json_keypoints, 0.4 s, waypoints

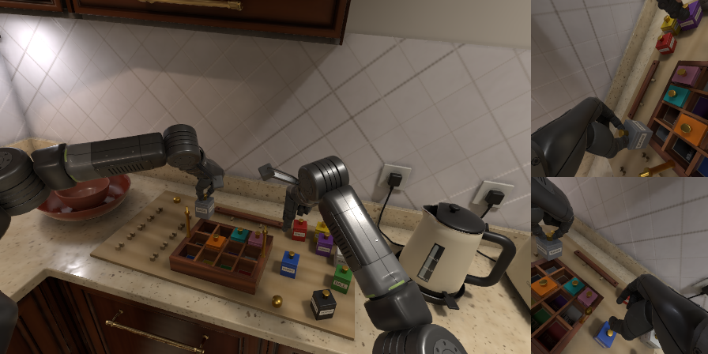R 586 -159 165, -3 16 -99, 98 20 1, 14, tips 15 27 124, 15 68 126, 6 44 73, -10 41 65, -22 40 58. L 618 78 164, 10 31 -94, -94 35 1, 2, tips 15 -34 124, 16 -57 126, 6 -45 63, -10 -43 56, -22 -42 51. Base. Camera 46 -227 588, 85 20 -49, 28 -96 8
{"right": {"points": [589.1, -178.1, 283.4, 569.0, -162.3, 164.9, 602.5, -155.3, 165.1], "thumb": [15.3, 26.6, 124.0], "index": [14.9, 67.9, 125.6], "middle": [6.0, 43.7, 73.3], "ring": [-10.4, 41.2, 65.3], "little": [-21.7, 39.7, 58.4]}, "left": {"points": [605.8, 40.3, 277.3, 607.8, 82.0, 164.3, 628.8, 74.1, 163.9], "thumb": [15.4, -33.8, 124.5], "index": [16.1, -57.3, 125.8], "middle": [6.4, -45.0, 62.6], "ring": [-10.0, -43.3, 55.9], "little": [-21.9, -42.1, 50.8]}, "base": [0.0, 0.0, 0.000]}

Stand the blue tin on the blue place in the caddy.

{"right": {"points": [576.1, -210.5, 218.8, 554.9, -192.7, 100.8, 589.1, -186.8, 100.6], "thumb": [15.5, 26.3, 124.0], "index": [14.8, 67.8, 125.5], "middle": [6.1, 44.0, 74.2], "ring": [-10.4, 40.2, 66.0], "little": [-21.3, 39.3, 59.5]}, "left": {"points": [591.0, 25.5, 261.2, 593.2, 66.2, 147.8, 611.9, 59.0, 147.4], "thumb": [17.1, -48.9, 119.6], "index": [18.8, -43.2, 120.8], "middle": [6.4, -45.1, 62.6], "ring": [-10.1, -43.5, 55.7], "little": [-21.5, -42.1, 50.7]}}
